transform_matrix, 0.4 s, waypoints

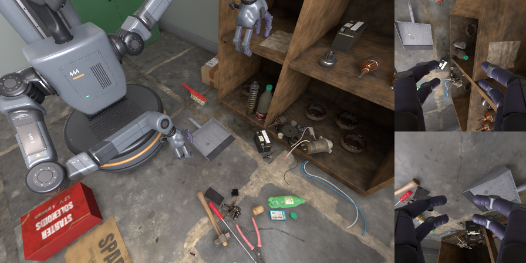R 471 187 181, 24 29 -93, -77 64 1, 50, tips 22 -34 158, 22 34 158, -22 34 158, -22 -34 158. L 511 583 623, 0 34 -94, -1 94 34, 91, tips 22 54 176, 22 -56 176, -22 -56 176, -22 54 176. Camera 932 -77 1019, -49 36 -80, 67 73 -9
right matrix: -0.594 -0.769 0.236 0.471 -0.712 0.639 0.293 0.187 -0.376 0.006 -0.927 0.181; gripper: 0.050; thumb: 0.022 -0.034 0.158; index: 0.022 0.034 0.158; middle: -0.022 0.034 0.158; ring: -0.022 -0.034 0.158
left matrix: -1.000 -0.005 0.002 0.511 -0.004 0.940 0.342 0.583 -0.003 0.342 -0.940 0.623; gripper: 0.091; thumb: 0.022 0.054 0.176; index: 0.022 -0.056 0.176; middle: -0.022 -0.056 0.176; ring: -0.022 0.054 0.176

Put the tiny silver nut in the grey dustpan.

done
